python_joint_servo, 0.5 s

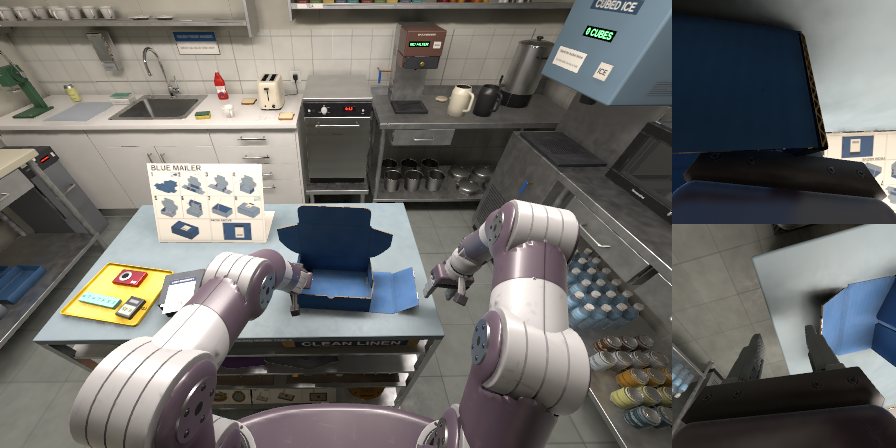R joints 21 34 25 90 17 31 -33, 462 -308 947, 8 13 -99, 4 99 13, 58. L joints -13 14 78 58 -103 13 106, 541 129 911, 57 10 -81, 6 98 16, 20. Torso joints 771. Base. Head 0 43. Camera 22 -2 1652, 73 0 -69, 0 -100 0
right.servo_j([0.363, 0.587, 0.429, 1.577, 0.290, 0.539, -0.570])
right.gripper.move(0.058)
left.servo_j([-0.225, 0.245, 1.355, 1.013, -1.800, 0.232, 1.852])
left.gripper.move(0.020)
torso.move(0.771)
base.move(0.000, 0.000, 0.000)
head.move(0.000, 0.758)

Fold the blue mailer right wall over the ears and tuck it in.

right.servo_j([0.350, 0.630, 0.474, 1.545, 0.459, 0.528, -0.690])
left.servo_j([-0.252, 0.268, 1.394, 0.962, -1.822, 0.309, 1.865])
left.gripper.move(0.012)
